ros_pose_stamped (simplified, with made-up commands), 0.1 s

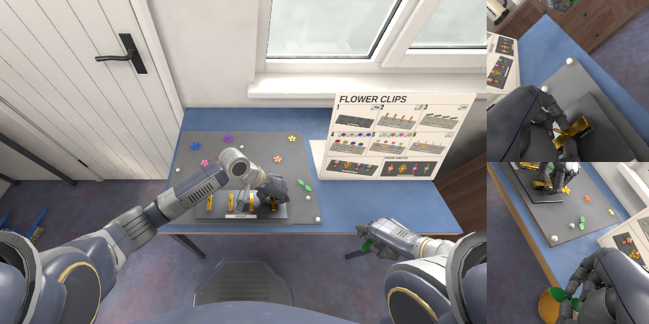R 211 -342 59, 0 0 -100, 86 51 0, 1, tips 18 34 106, 18 56 108, 7 44 67, -10 42 60, -21 40 54. L 352 -100 14, -1 -6 -100, 7 100 -6, 3, tips 18 -34 106, 19 -58 108, 7 -45 63, -10 -42 56, -22 -42 51. Base. Head 0 56. Camera 103 0 628, 56 0 -83, 0 -100 0
right_pose: {position: {x: 0.2115, y: -0.3421, z: 0.0586}, orientation: {x: 0.497, y: 0.867, z: -0.002, w: 0.001}}
right_gripper: {position: 0.0011}
right_thumb: {thumb_x: 0.0176, thumb_y: 0.0340, thumb_z: 0.1064}
right_index: {index_x: 0.0184, index_y: 0.0564, index_z: 0.1083}
right_middle: {middle_x: 0.0068, middle_y: 0.0437, middle_z: 0.0669}
right_ring: {ring_x: -0.0097, ring_y: 0.0421, ring_z: 0.0596}
right_little: {little_x: -0.0211, little_y: 0.0404, little_z: 0.0539}
left_pose: {position: {x: 0.3517, y: -0.1003, z: 0.0142}, orientation: {x: -0.034, y: -0.999, z: 0.030, w: 0.006}}
left_gripper: {position: 0.0030}
left_thumb: {thumb_x: 0.0180, thumb_y: -0.0336, thumb_z: 0.1060}
left_index: {index_x: 0.0188, index_y: -0.0579, index_z: 0.1077}
left_middle: {middle_x: 0.0066, middle_y: -0.0453, middle_z: 0.0625}
left_ring: {ring_x: -0.0097, ring_y: -0.0425, ring_z: 0.0561}
left_little: {little_x: -0.0219, little_y: -0.0417, little_z: 0.0508}
base: {forward: 0.0000, left: 0.0000, turn_left: 0.000}
head: {pan: 0.001, tilt: 0.979}

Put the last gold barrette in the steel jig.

right_pose: {position: {x: 0.2114, y: -0.3423, z: 0.0585}, orientation: {x: 0.497, y: 0.867, z: -0.002, w: 0.001}}
right_gripper: {position: 0.0005}
right_thumb: {thumb_x: 0.0176, thumb_y: 0.0360, thumb_z: 0.1055}
right_index: {index_x: 0.0185, index_y: 0.0532, index_z: 0.1065}
right_middle: {middle_x: 0.0068, middle_y: 0.0440, middle_z: 0.0663}
right_ring: {ring_x: -0.0098, ring_y: 0.0421, ring_z: 0.0595}
right_little: {little_x: -0.0208, little_y: 0.0406, little_z: 0.0532}
left_pose: {position: {x: 0.3554, y: -0.1005, z: 0.0142}, orientation: {x: -0.034, y: -0.999, z: 0.031, w: 0.006}}
left_gripper: {position: 0.0000}
left_thumb: {thumb_x: 0.0183, thumb_y: -0.0362, thumb_z: 0.1046}
left_index: {index_x: 0.0195, index_y: -0.0532, index_z: 0.1054}
left_middle: {middle_x: 0.0066, middle_y: -0.0450, middle_z: 0.0627}
left_ring: {ring_x: -0.0099, ring_y: -0.0419, ring_z: 0.0567}
left_little: {little_x: -0.0214, little_y: -0.0413, little_z: 0.0511}
head: {pan: 0.002, tilt: 0.978}
